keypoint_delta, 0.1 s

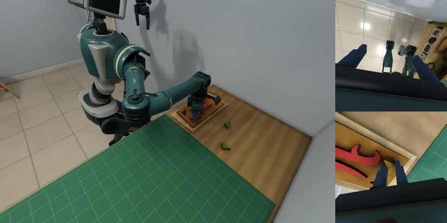R 154 540 516, 1 100 -7, -12 -7 -99, 19. L -166 308 1190, 0 100 0, 68 0 -73, 110. Base. Camera 578, 2 70 72, 100 -4 0

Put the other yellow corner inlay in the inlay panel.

R499503500500499496501499505 L500500500 B500500500
